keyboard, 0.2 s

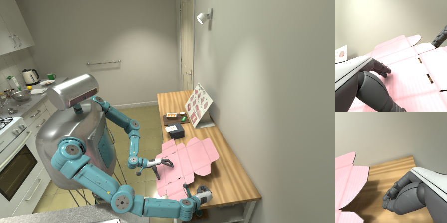R 142 864 572, 2 51 86, 99 9 -8, 0, tips 16 40 125, 21 52 126, 4 50 125. L -71 901 719, 60 78 -20, -77 49 -41, 96, tips 16 13 123, 21 -106 124, 4 -107 126. Base. Camera 911, -3 52 85, 100 6 0

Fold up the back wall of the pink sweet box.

R> d2 f5 w36 i2 l1 thumb 3 25 -11 index -2 -18 -8 middle 1 -8 -4 L> a1 l1
